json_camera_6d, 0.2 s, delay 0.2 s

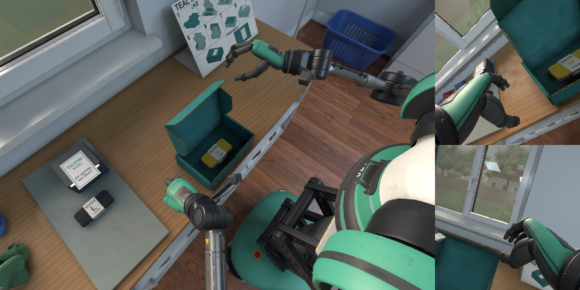R 46 -211 633, -76 31 56, -57 -74 -36, 30, tips 15 24 124, 21 69 125, 4 69 125, -13 70 122, -28 72 109. L -94 147 657, -9 39 91, 75 63 -20, 73, tips 15 -3 124, 23 -91 125, 7 -91 125, -10 -40 66, -21 -40 59. Base. Camera 1545, 3 -46 -89
{"right": {"position": [0.046, -0.211, 0.633], "rotation": [-0.305, 0.595, -0.743, -0.569, -0.740, -0.359], "gripper": 0.030, "thumb": [0.015, 0.024, 0.124], "index": [0.021, 0.069, 0.125], "middle": [0.004, 0.069, 0.125], "ring": [-0.013, 0.070, 0.122], "little": [-0.028, 0.072, 0.109]}, "left": {"position": [-0.094, 0.147, 0.657], "rotation": [0.652, -0.672, 0.352, 0.753, 0.628, -0.197], "gripper": 0.073, "thumb": [0.015, -0.003, 0.124], "index": [0.023, -0.091, 0.125], "middle": [0.007, -0.091, 0.125], "ring": [-0.010, -0.040, 0.066], "little": [-0.021, -0.040, 0.059]}, "base": [0.000, 0.000, 0.000]}

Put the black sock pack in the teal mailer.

{"right": {"position": [0.046, -0.211, 0.633], "rotation": [-0.306, 0.595, -0.743, -0.569, -0.740, -0.359], "gripper": 0.030, "thumb": [0.015, 0.024, 0.124], "index": [0.021, 0.068, 0.125], "middle": [0.004, 0.069, 0.125], "ring": [-0.013, 0.069, 0.122], "little": [-0.027, 0.072, 0.109]}, "left": {"position": [-0.176, 0.188, 0.636], "rotation": [0.653, -0.668, 0.357, 0.753, 0.623, -0.211], "gripper": 0.060, "thumb": [0.015, -0.015, 0.124], "index": [0.023, -0.084, 0.125], "middle": [0.006, -0.084, 0.125], "ring": [-0.010, -0.040, 0.064], "little": [-0.021, -0.040, 0.058]}, "base": [0.000, 0.000, 0.000]}
